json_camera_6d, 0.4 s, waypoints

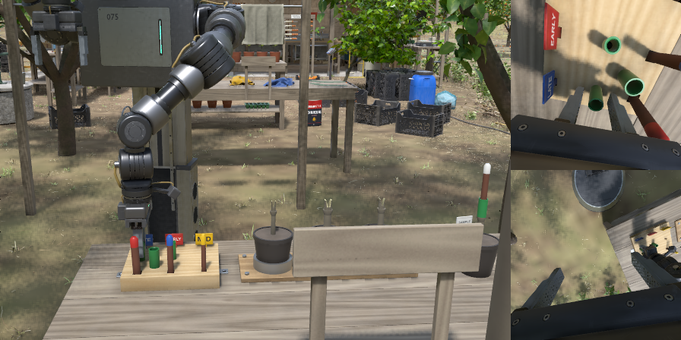R -494 -279 1415, 0 97 26, 99 4 -12, 110. L -273 186 1319, -1 97 26, 9 26 -96, 40. Base. Camera 588, 0 -97 -26
{"right": {"position": [-0.494, -0.279, 1.415], "rotation": [0.127, -0.259, 0.958, 0.992, 0.037, -0.121], "gripper": 0.110}, "left": {"position": [-0.273, 0.186, 1.319], "rotation": [0.996, -0.016, 0.084, 0.085, 0.259, -0.962], "gripper": 0.040}, "base": [0.000, 0.000, 0.000]}

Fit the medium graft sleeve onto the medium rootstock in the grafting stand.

{"right": {"position": [-0.494, -0.279, 1.416], "rotation": [0.127, -0.258, 0.958, 0.992, 0.037, -0.121], "gripper": 0.110}, "left": {"position": [-0.273, 0.186, 1.319], "rotation": [0.996, -0.016, 0.085, 0.086, 0.258, -0.962], "gripper": 0.018}, "base": [0.000, 0.000, 0.000]}
